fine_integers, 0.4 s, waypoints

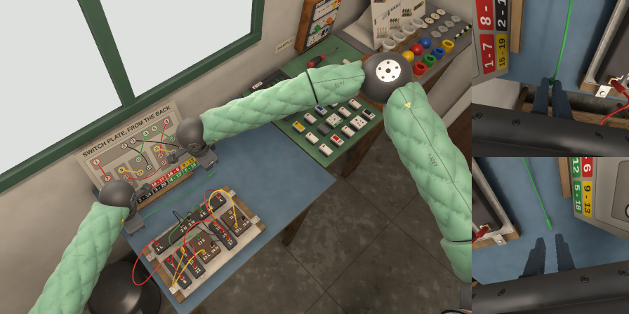R 852 -49 90, 0 -18 -98, 100 -4 0, 17. L 838 251 57, 1 7 -100, -100 3 0, 7. Base. Camera 394 246 1028, 38 -35 -86, -66 -75 2
85194,-4916,9018,21661,20880,-1929,1733,83838,25142,5733,-21505,22158,701,738,0,0,0

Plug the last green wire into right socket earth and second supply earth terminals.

85061,-3386,6987,20224,21001,-3009,1733,82791,25584,5672,-26194,21047,-5849,35,-4,7,4
